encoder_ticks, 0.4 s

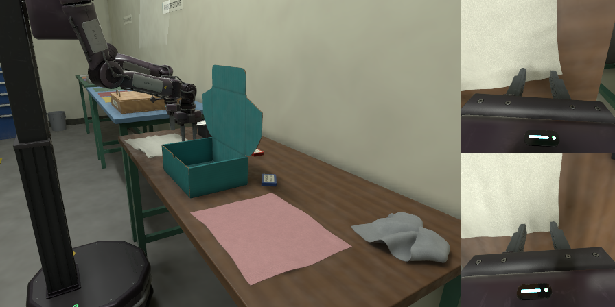R joints 11 -5 -19 66 3 -78 107, 479 -77 53, 0 1 -100, 100 0 0, 42. L joints 30 19 -41 59 -63 -53 77, 483 158 53, 0 0 -100, 24 97 0, 42. Torso joints 945. Base. Camera -10 -1341 446, 46 83 -33, 87 -49 0
2173,1994,1830,2804,2084,1163,3260,42,2384,2263,1577,2715,1331,1445,2920,42,945,0,0,2048

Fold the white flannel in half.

2129,2008,1815,2890,2094,1121,3262,42,2373,2300,1558,2802,1263,1449,2873,42,945,0,0,2048
